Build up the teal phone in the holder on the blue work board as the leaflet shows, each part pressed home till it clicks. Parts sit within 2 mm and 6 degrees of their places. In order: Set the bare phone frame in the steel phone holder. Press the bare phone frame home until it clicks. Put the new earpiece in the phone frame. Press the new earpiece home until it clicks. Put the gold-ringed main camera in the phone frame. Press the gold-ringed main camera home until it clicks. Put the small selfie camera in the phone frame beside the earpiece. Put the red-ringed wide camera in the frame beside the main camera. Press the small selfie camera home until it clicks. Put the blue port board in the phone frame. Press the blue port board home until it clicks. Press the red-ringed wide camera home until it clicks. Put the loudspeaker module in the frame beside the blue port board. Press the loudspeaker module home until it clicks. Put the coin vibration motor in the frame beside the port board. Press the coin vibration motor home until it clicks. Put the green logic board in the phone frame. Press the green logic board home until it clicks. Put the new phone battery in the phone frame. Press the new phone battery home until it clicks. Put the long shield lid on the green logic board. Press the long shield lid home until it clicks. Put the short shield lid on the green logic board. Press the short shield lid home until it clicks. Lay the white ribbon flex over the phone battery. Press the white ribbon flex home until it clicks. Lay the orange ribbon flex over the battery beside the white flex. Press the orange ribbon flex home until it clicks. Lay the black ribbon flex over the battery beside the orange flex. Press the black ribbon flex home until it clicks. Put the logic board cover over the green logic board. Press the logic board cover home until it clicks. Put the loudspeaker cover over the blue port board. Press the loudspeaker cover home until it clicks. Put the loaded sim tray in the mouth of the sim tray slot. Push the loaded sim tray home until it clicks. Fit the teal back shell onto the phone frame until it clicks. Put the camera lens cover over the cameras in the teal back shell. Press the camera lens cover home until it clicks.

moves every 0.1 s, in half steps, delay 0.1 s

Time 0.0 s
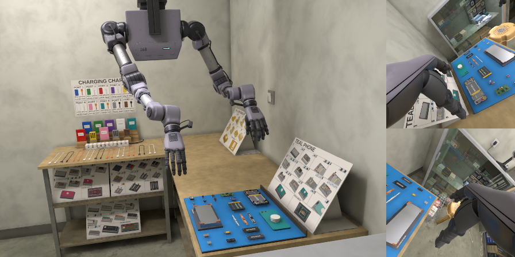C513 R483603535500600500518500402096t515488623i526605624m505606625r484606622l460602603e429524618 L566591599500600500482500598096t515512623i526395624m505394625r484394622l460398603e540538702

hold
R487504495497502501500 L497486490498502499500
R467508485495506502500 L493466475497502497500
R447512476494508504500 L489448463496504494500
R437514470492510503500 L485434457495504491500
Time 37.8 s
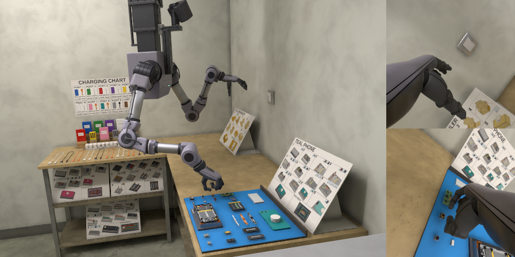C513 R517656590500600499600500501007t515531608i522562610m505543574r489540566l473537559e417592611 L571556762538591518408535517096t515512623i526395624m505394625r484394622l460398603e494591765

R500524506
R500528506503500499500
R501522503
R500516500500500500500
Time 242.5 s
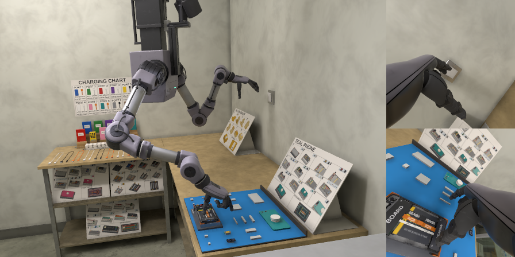C513 R519649529500600500600500509071t515489623i526605625m505544574r489540566l473538559e422571543 L583556723538591518408535516096t515512623i526395624m505394625r484394622l460398603e505591726

hold
hold
hold
R502494494500508500500t500508502i500498501
R503488488500518500500t500511501i499495501
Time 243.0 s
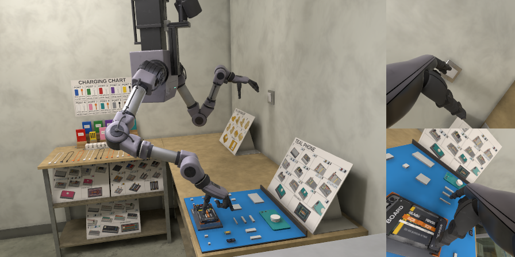C513 R520649528500600500600500507070t515490623i526605625m505544574r489540566l473538559e422571543 L583556723538591518408535516096t515512623i526395624m505394625r484394622l460398603e505591726

R503490486500528500500t500513501i499492501
R503494486500536500500t500511497i499490500
R503498488500538500500t500511492i499490500
R503500486500540500500t500510487i499490495
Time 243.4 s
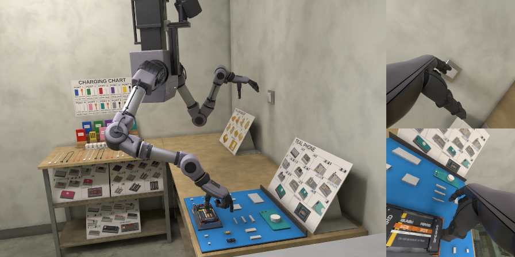C513 R520647525500600500598500483046t515507621i525592626m505544574r489540566l473538559e421573546 L583556723538591518408535516096t515512623i526395624m505394625r484394622l460398603e505591726

R503500486500538500500t500510487i499490490
R503500486498538499500t500510492i499491487
R503502488498538499500t500510497i499491489
R503502488500538500500t500510499i499491494
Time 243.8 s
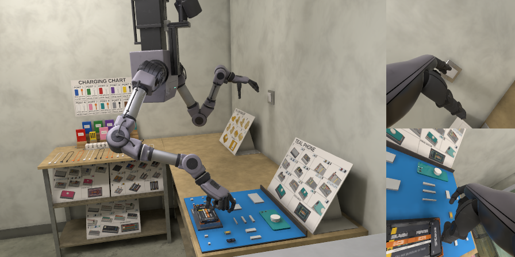C513 R521647522500600500590500456026t515520609i524578612m505544574r489540566l473538559e422578551 L583556723538591518408535516096t515512623i526395624m505394625r484394622l460398603e505591726

R503502486500538500500t500510500i499490498
R503502486499538502500t500508500i499490500
R503504488499538502500t500503500i499495500
R505504489498540499500t500494499i500500499m500500499l500500499
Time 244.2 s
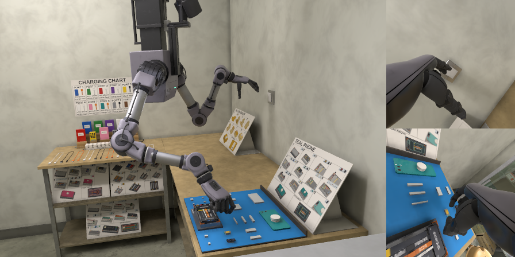C513 R521648519500600500573500432010t515530609i523566610m505544574r489540566l473538559e425583557 L583556723538591518408535516096t515512623i526395624m505394625r484394622l460398603e505591726

R503504488498538499500t500492500i500498500m500500501l500500501
R503504486500538500500t500497500i499495500m500500501l500500501
R503506486499538502500t500503500
R505506487499538502500t500505500
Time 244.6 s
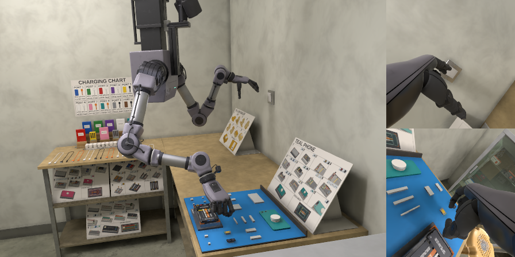C513 R522649516500600500551500414013t515525609i522563610m505544575r489540566l473538560e431588562 L583556723538591518408535516096t515512623i526395624m505394625r484394622l460398603e505591726

R505508489500538500500t500505500
R503508486500538500500l500500499
R502512486499538502500t500499499i500499499m500500499
R503516486499540502500t500499499m500500498r500500499l500500499
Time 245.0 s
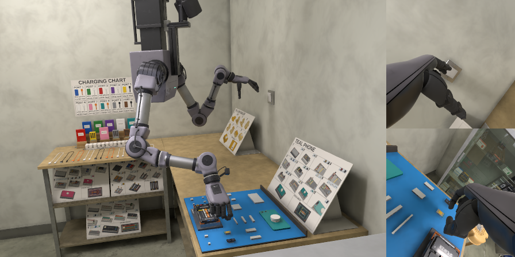C513 R523651514500600501525500403008t515529608i522562610m505544575r489540566l473538559e439592565 L583556723538591518408535516096t515512623i526395624m505394625r484394622l460398603e505591726

R505522487497538501500t500501500i500501500m500500499r500500501
R503526486498532499500t500501500i500499500r500500499
R502526490500520500500t500501500i500499500m500500499l500500499
R500522494500508500500t500501500i500500501m500500501r500500501l500500501
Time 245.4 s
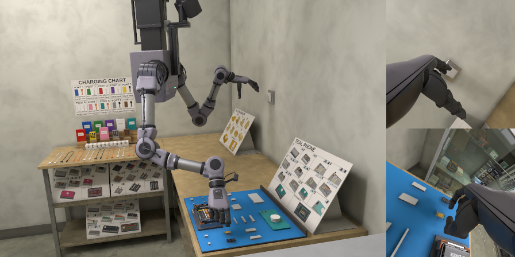C513 R523656511500600500502500400008t515530608i522561609m505544573r489540565l473538559e448594568 L583556723538591518408535516096t515512623i526395624m505394625r484394622l460398603e505591726

R502514496r500500501l500500501
R500508500i500501500
Rt500501500
hold
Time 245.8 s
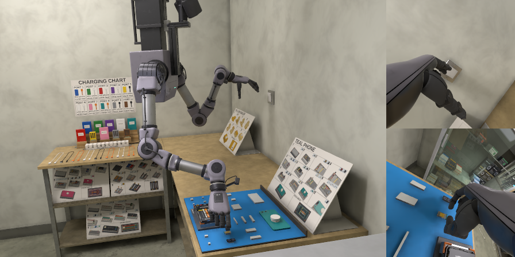C513 R523658511500600500501500400007t516531608i522562609m505544574r489540566l473538560e449594569 L583556723538591518408535516096t515512623i526395624m505394625r484394622l460398603e505591726

hold
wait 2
R503512499
R504524500
R504526502
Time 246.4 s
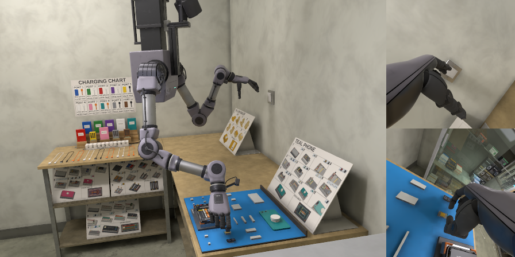C513 R524660511500600500502500400007t516531608i522562609m505544574r489540566l473538560e450594570 L583556723538591518408535516096t515512623i526395624m505394625r484394622l460398603e505591726

R504522502
R501516498499500502500
R501510498
hold
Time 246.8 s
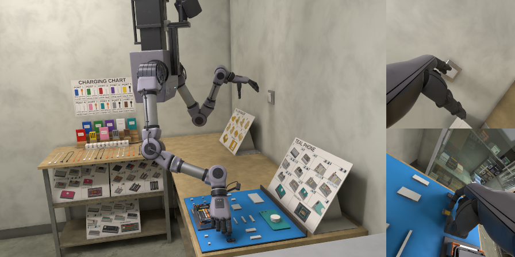C513 R524664510499600500502500400007t516531608i522562609m505544574r489540566l473538560e453595571 L583556723538591518408535516096t515512623i526395624m505394625r484394622l460398603e505591726

hold
Rt500501500i500499500
Rt500505500i500495500
hold
Ri500495500
Rt500503500i500495500
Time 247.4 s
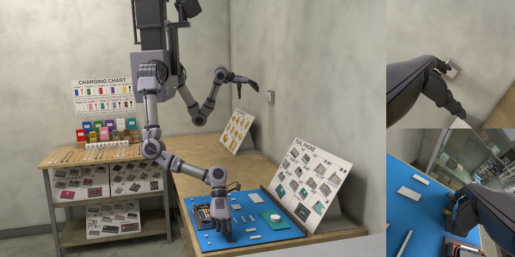C513 R524664511500600500502500400001t515535608i522558610m505544574r489540566l473538560e453595571 L583556723538591518408535516096t515512623i526395624m505394625r484394622l460398603e505591726

Rt500500499i500498499m500500499l500500499
Rm500500497r500500497l500500498
R497494501t501503498i500497498l500500497
R497482503m500500497r500500497
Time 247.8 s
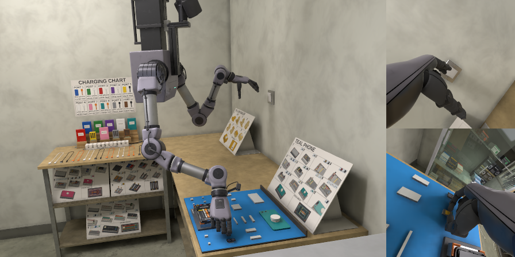C513 R524664511500600500501500400001t515534608i522556609m505544572r489540564l473538558e452595571 L583556723538591518408535516096t515512623i526395624m505394625r484394622l460398603e505591726

R492470510m500500497r500501498l500500498
R482464518t501503499r500501498l500501498
R469460533m500500498
R455464547
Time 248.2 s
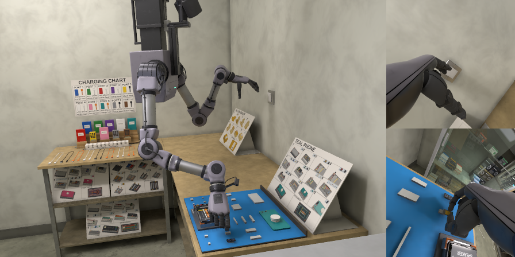C513 R522657514500600500501500400001t515534608i522556609m505544569r488541561l473538555e445595571 L583556723538591518408535516096t515512623i526395624m505394625r484394622l460398603e505591726

R442470563500502500500
R431478574
R427488580502502501500
R424498581
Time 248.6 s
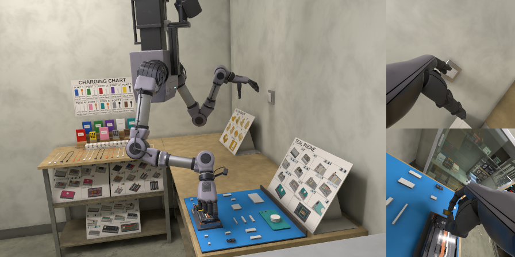C513 R509651527500600499501499400001t515534608i522556609m505544568r488541561l473539555e428594578 L583556723538591518408535516096t515512623i526395624m505394625r484394622l460398603e505591726

R427508580
R432518576
R446526560
R459530544500502500500
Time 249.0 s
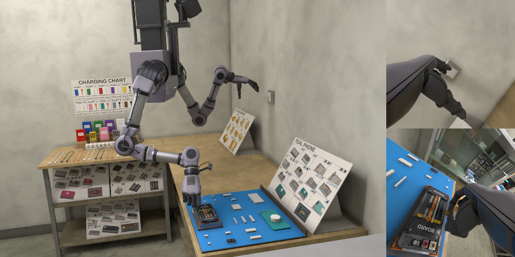C513 R494653544500600500500500400001t515534608i522556609m505544568r488541561l473539555e415592593 L583556723538591518408535516096t515512623i526395624m505394625r484394622l460398603e505591726

R475528524
R488522513
R496514505
R500508500
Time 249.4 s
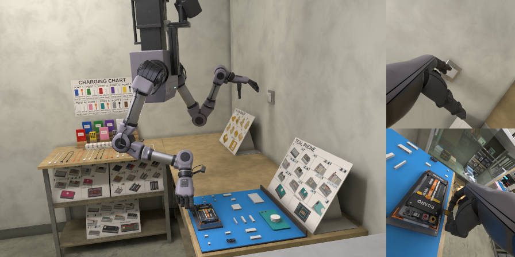C513 R490658549500600500499500400001t515534608i522556609m505544568r488541561l473539555e414592598 L583556723538591518408535516096t515512623i526395624m505394625r484394622l460398603e505591726

hold
hold
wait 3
R502500501
R504500502
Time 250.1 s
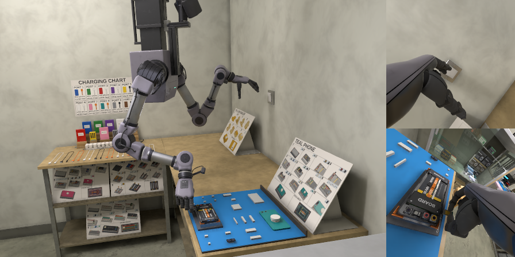C513 R490659549500600500499500400001t515534608i522556609m505544568r488541561l473539555e414592598 L583556723538591518408535516096t515512623i526395624m505394625r484394622l460398603e505591726

R506500500
R506500500
R506500500
R506500502
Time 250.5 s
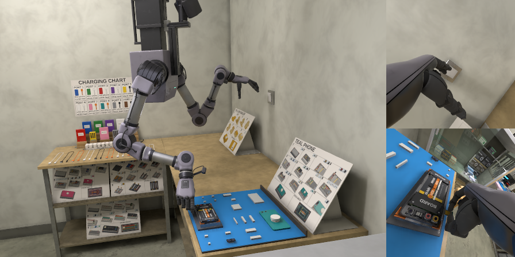C513 R491659549500600500499500400001t515534608i522556609m505544568r488541561l473539555e415592598 L583556723538591518408535516096t515512623i526395624m505394625r484394622l460398603e505591726

hold
R502500501
hold
hold
R504500502
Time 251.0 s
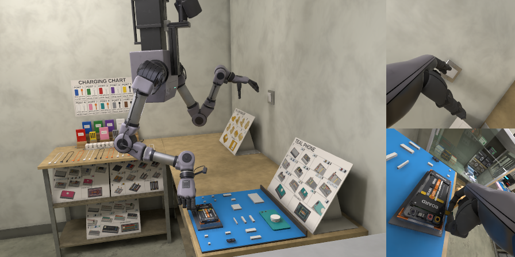C513 R492659549500600500499500400001t515534608i522556609m505544568r488541561l473539555e416593599 L583556723538591518408535516096t515512623i526395624m505394625r484394622l460398603e505591726

R508500501
R508500501
R506500500
R504500502
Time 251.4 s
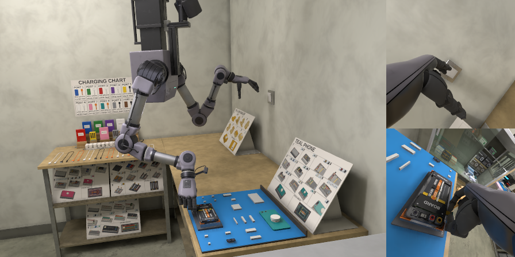C513 R493659549500600500499500400001t515534608i522556609m505544568r488541561l473539555e417593599 L583556723538591518408535516096t515512623i526395624m505394625r484394622l460398603e505591726

R504500502
hold
hold
hold
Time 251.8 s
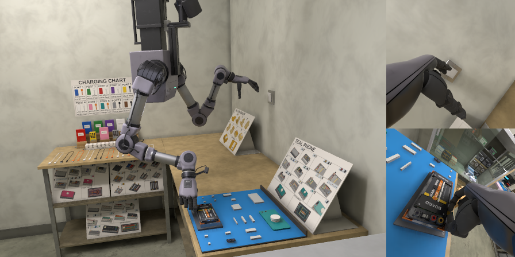C513 R493659549500600500499500400001t515534608i522556609m505544568r488541561l473539555e417593599 L583556723538591518408535516096t515512623i526395624m505394625r484394622l460398603e505591726

Rt500502500i500499500
Rt500499500i500499500
Ri500501500
hold
Rt500498500i500502500
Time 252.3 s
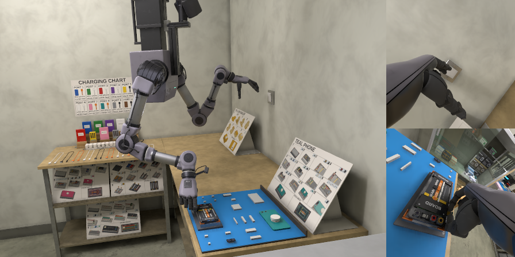C513 R493659549500600500499500400002t515533608i522556609m505544568r488541561l473539555e417593599 L583556723538591518408535516096t515512623i526395624m505394625r484394622l460398603e505591726

Ri500502500
Rt500496500i500506500
Rt500497500i500505500
Rm500500501r500500501l500500501
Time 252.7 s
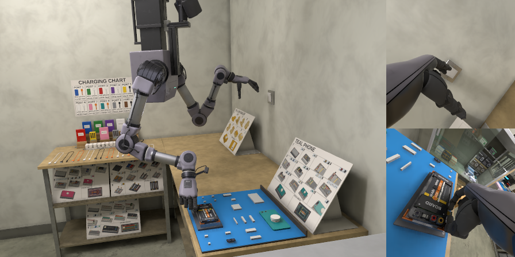C513 R494659549500600500499500400007t515531608i522561609m505544568r488541561l473539555e417593599 L583556723538591518408535516096t515512623i526395624m505394625r484394622l460398603e505591726

Rm500500503r500499503l500499503
R500498500i500501500m500500504r500499504l500499503
R500494500m500500504l500499503
R500488500m500500503r500500502
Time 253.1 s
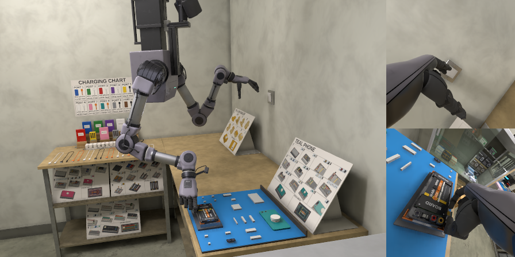C513 R494659550500600500499500400009t515529608i522563609m505544572r489540564l473538558e417593599 L583556723538591518408535516096t515512623i526395624m505394625r484394622l460398603e505591726

R500484500
R500478500500496500500t500497500i500503500
R504474500500488500500t500493500i500507500
R506476500500480500500t500491500i501510500
